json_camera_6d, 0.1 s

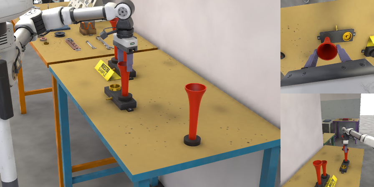R -60 -109 1834, -1 91 41, -52 -36 78, 59. Base. Camera 826, 1 -91 -41
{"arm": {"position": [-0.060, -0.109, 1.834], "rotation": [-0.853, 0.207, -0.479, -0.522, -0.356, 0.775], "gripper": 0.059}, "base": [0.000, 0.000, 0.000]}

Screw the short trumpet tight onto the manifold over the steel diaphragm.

{"arm": {"position": [-0.060, -0.109, 1.834], "rotation": [-0.871, 0.194, -0.452, -0.492, -0.363, 0.792], "gripper": 0.053}, "base": [0.000, 0.000, 0.000]}
